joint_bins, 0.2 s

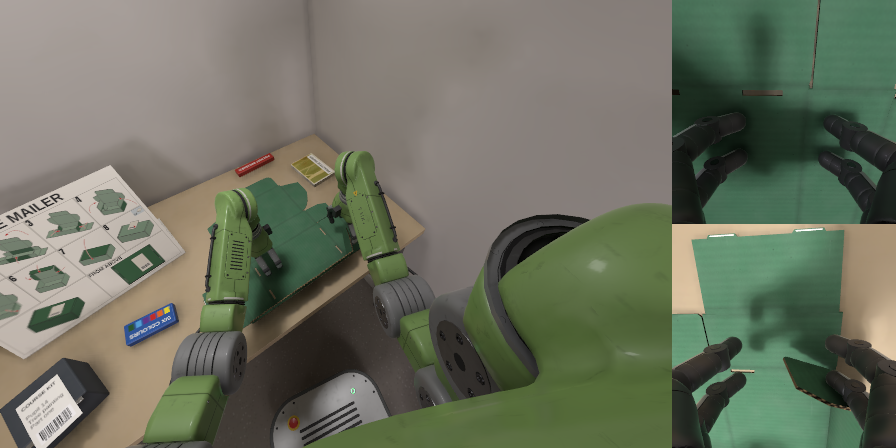R joints 8 -13 67 57 131 136 -71, 512 -250 58, 8 2 -100, -97 -23 -8, 72, tips 18 -44 147, 18 44 146, -18 47 147, -18 -45 146. L joints -22 11 38 57 136 130 -12, 535 4 14, 1 -6 -100, 98 22 0, 65, tips 19 41 142, 18 -40 142, -18 -41 143, -18 40 142. Torso joints 680. Base. Camera 96 -31 718, 54 -24 -81, -41 -91 0

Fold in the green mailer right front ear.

115 128 128 130 125 131 138 145 128 128 128 128 128 128 128 128 128 128 128 128 128 128 128 128 128 128 128 170 128 128 128 128 128 128 128 128 128 128 128 128 128 128 128 128
